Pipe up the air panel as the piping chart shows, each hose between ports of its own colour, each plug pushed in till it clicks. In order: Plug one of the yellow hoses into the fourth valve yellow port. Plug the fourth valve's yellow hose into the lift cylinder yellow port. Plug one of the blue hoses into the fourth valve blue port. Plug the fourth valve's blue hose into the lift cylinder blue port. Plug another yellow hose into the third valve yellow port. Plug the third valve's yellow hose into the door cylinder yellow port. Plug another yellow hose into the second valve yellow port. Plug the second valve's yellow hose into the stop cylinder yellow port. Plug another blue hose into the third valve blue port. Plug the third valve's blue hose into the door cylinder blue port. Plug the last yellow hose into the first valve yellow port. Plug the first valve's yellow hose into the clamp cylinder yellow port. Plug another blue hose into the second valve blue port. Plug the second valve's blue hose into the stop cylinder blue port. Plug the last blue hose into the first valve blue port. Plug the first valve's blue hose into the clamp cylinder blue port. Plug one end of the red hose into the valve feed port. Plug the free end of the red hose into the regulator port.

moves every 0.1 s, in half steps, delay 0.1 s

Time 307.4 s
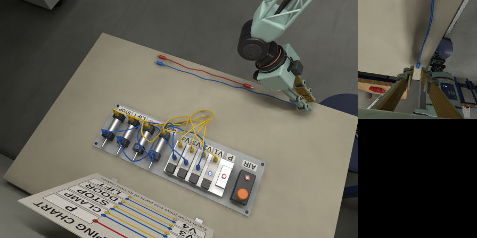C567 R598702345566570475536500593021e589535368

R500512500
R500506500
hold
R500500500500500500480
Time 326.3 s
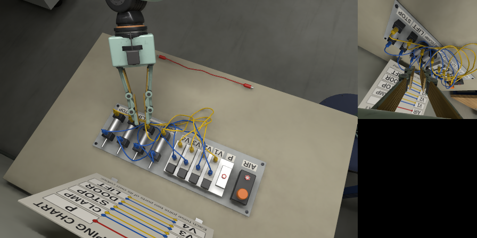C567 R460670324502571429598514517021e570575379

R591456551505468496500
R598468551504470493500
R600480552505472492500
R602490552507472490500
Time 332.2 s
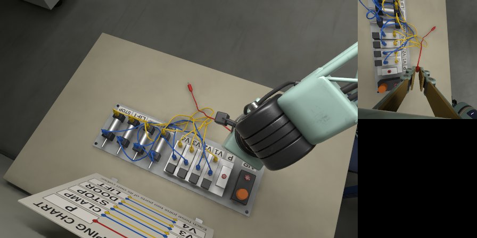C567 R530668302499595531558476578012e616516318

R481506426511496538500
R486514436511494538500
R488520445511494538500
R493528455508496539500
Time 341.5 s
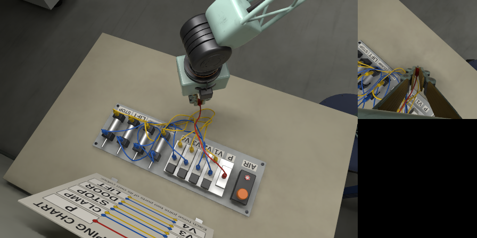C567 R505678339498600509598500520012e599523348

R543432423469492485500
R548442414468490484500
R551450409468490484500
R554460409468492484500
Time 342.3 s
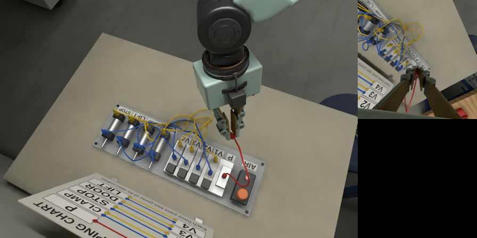C567 R527659301517594471594494535012e608513346

R547512416459488483500
R535528435458490485500
R526542452458490485500
R517554470458492485500
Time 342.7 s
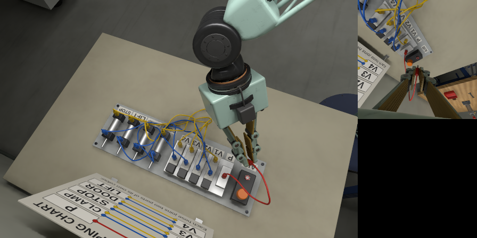C567 R535662287528583452590494543012e604518346

R510566480458492485500
R505578492461492487500
R502588497464494489500
R501574498477496492500
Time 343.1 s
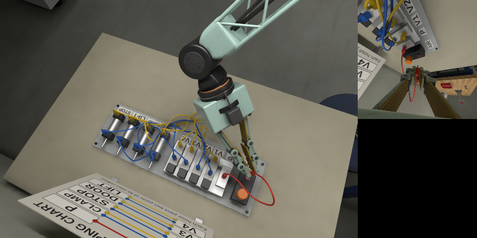C567 R537677283539565435586498551012e589537350

R500550500488498497500
R502522501
R500508500
hold
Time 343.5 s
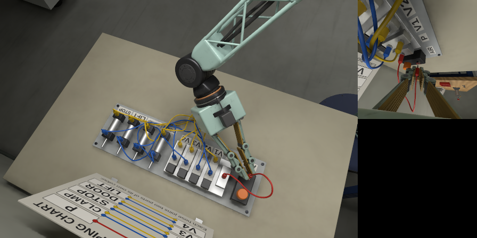C567 R537686283542558430585501552012e581551353

hold
R500504500497500498500
R500510500495500497500
R500512500
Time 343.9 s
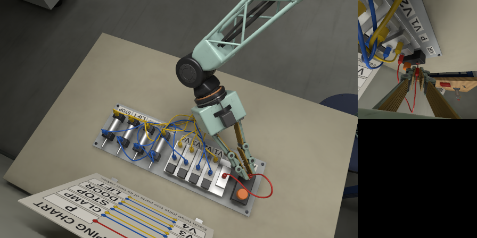C567 R537687283543557430585500552012e581552353

R500512500
R500510500
R500510500
R500508500
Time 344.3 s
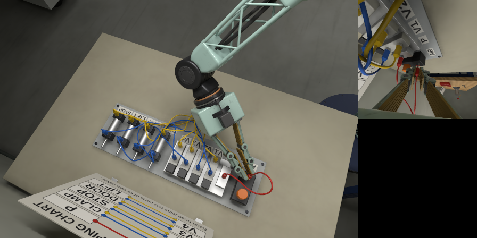C567 R537689283543556429585500552012e579554353

hold
hold
hold
R500508500
R500512500
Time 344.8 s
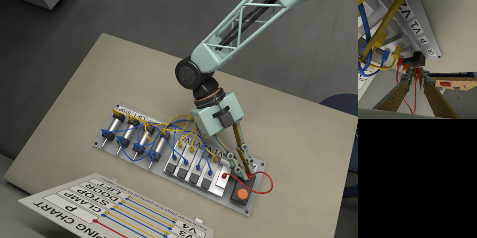C567 R537689283543556429585501552012e579554353

R500518500
R500522500
R500526500
R500528500
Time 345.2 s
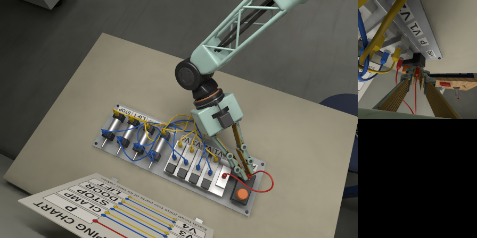C567 R537691284544555428585501552013e578557354

hold
hold
hold
R501510498
R501502498506500502510
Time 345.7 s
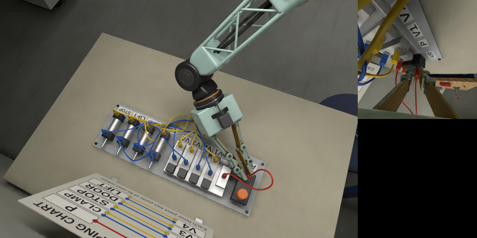C567 R537691284543554428585501552012e578557354

R501500498504500500508
hold
hold
hold
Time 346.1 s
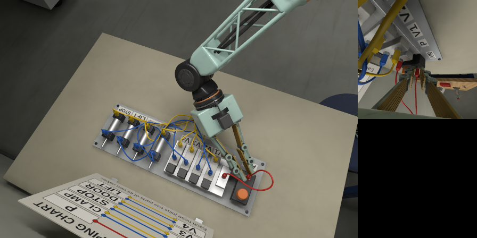C567 R537691284543556429585500552023e578556353

hold
hold
hold
R491486513
R483468530499502502500
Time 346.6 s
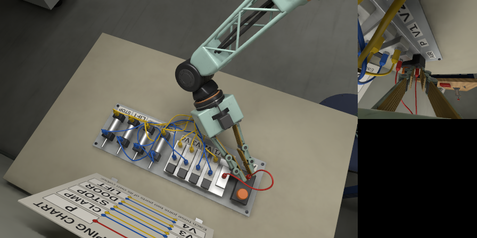C567 R537691283543556429585500552021e579556353

R477442547
R477424554
R485414557500498500500
R497414560
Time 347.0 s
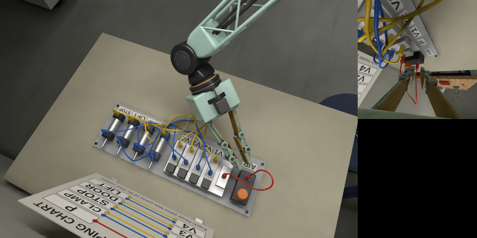C567 R533680292542556429586501551021e581550360

R511418564
R519424570501498498539
R528436575
R533446581
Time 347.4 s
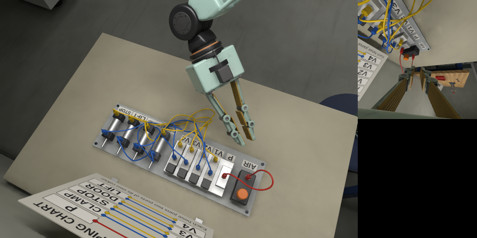C567 R534663306541557429586501551021e588537368

R537458586
R537466583
R528480563
R517490540
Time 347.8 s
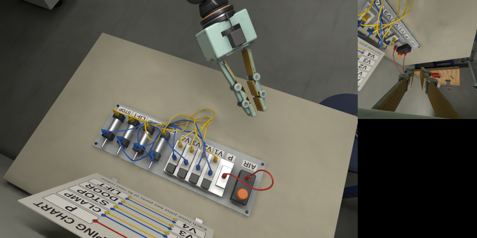C567 R541653323541557429586502551021e595526379

R508498517500496496500
hold
hold
hold
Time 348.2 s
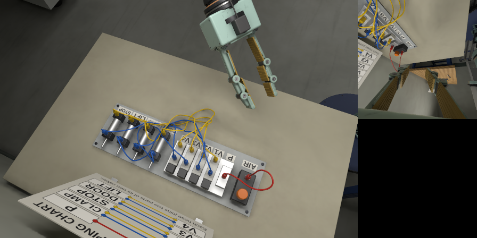C567 R544652329542556429586501551060e596525382

hold
hold
hold
hold
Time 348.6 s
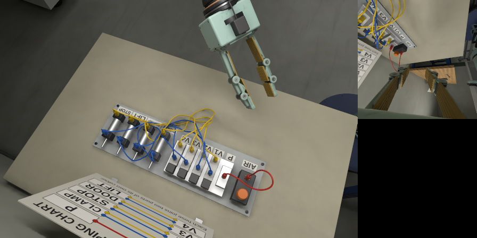C567 R544652329543556429585500552060e596526382

hold
hold
hold
hold
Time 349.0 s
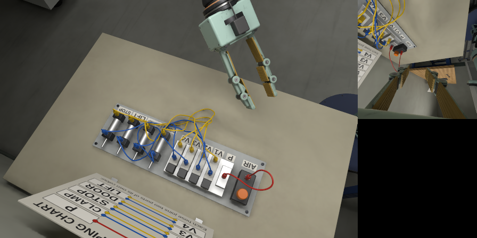C567 R544652329543556429585500552060e596526382

hold
hold
hold
hold
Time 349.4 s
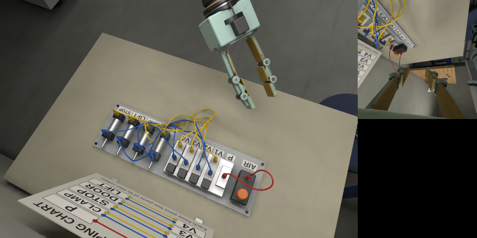C567 R544652329543556429585500552060e596526382

done
